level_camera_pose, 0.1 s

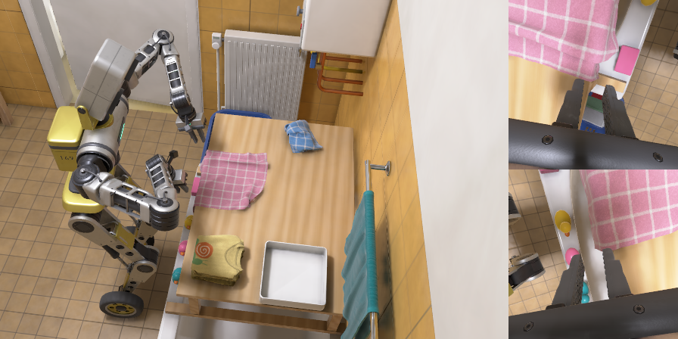R -211 1580 1156, 34 92 19, 94 -32 -10, 24. L -162 1580 1414, 31 95 -11, -94 32 10, 24. Base. Camera 2484, 3 78 62, 100 -4 0
R447895539534592519594468490024 L459895603531595489406532510024 B500500500

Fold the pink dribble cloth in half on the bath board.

R450891539525595520597476490024 L461891603522597490403523510024
